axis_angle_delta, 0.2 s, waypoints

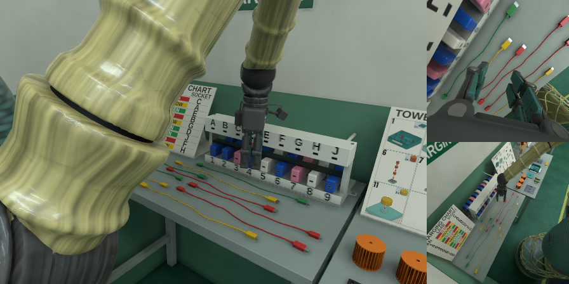R 653 -236 122, 0 0 -100, -97 -25 0, 49. Base. Camera -48 -472 435, 84 42 -34, 46 -89 2

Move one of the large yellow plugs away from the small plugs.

position: 0.7 -2.4 -3.1; rotation: -0.03 0.00 -1.00 16.0; gripper: 3.7
base: 0.0 0.0 0.0
